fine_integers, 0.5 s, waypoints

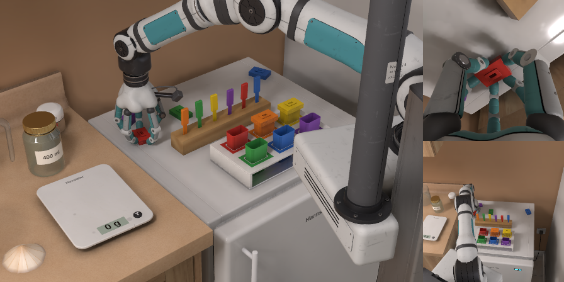R 627 426 15, 0 0 -100, -19 98 0, 34, tips 0 -26 146, 33 -10 146, 14 21 145, -13 21 146, -32 -10 146. Base. Camera -811 638 1001, 79 -22 -57, -27 -96 -1
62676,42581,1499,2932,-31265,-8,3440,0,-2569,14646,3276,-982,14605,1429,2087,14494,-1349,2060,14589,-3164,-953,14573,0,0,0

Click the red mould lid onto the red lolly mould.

62231,42020,6839,2252,-31318,5,1409,0,-24,13087,-242,59,12530,196,-472,12863,-60,-887,12627,286,-77,12540,-8,3,0
